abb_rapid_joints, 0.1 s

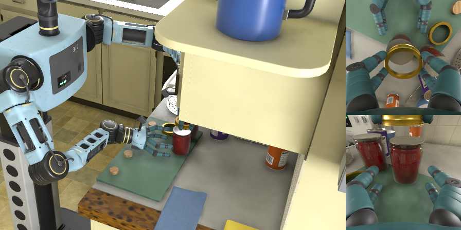R joints 38 21 -91 105 139 59 -1, 462 93 51, 87 46 -21, 47 -88 0, 89, tips 19 -53 132, 19 52 131, -19 53 131, -19 -52 131. L joints 83 31 -79 87 -96 97 170, 516 121 148, 0 0 -100, -42 91 0, 60, tips 19 38 131, 19 -37 131, -19 -38 131, -19 38 131. Torso joints 783. Base. Camera 905 -1123 1041, -28 78 -56, 93 37 7
T_ROB_R: MoveAbsJ [38.1,20.9,-90.7,104.7,138.7,58.5,-1.0], vmax, fine, tool0;
T_ROB_R: g_MoveTo 88.6;
T_ROB_R: Set_thumb [19.1,-52.6,131.6];
T_ROB_R: Set_index [18.6,52.3,131.2];
T_ROB_R: Set_middle [-18.6,52.6,131.0];
T_ROB_R: Set_ring [-18.6,-51.8,130.8];
T_ROB_L: MoveAbsJ [83.5,30.8,-79.1,87.2,-96.2,97.3,170.3], vmax, fine, tool0;
T_ROB_L: g_MoveTo 59.7;
T_ROB_L: Set_thumb [18.6,38.4,131.0];
T_ROB_L: Set_index [18.6,-37.4,131.2];
T_ROB_L: Set_middle [-18.6,-37.6,131.2];
T_ROB_L: Set_ring [-18.6,38.2,131.1];
Set_torso [782.8];
Set_base [0.0,0.0,0.0];

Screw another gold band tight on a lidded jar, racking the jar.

T_ROB_R: MoveAbsJ [38.7,20.0,-90.2,102.7,139.3,57.2,-0.6], vmax, fine, tool0;
T_ROB_R: g_MoveTo 89.3;
T_ROB_R: Set_thumb [19.1,-53.3,131.5];
T_ROB_R: Set_index [18.6,52.5,131.0];
T_ROB_R: Set_middle [-18.6,53.0,131.0];
T_ROB_R: Set_ring [-18.6,-52.1,131.2];
T_ROB_L: MoveAbsJ [83.5,30.1,-79.1,87.4,-96.2,97.3,171.2], vmax, fine, tool0;
T_ROB_L: g_MoveTo 44.8;
T_ROB_L: Set_thumb [18.4,33.1,130.6];
T_ROB_L: Set_index [18.6,-26.7,130.1];
T_ROB_L: Set_middle [-18.6,-26.9,130.1];
T_ROB_L: Set_ring [-18.6,26.9,130.1];
Set_base [-0.2,0.1,0.0];
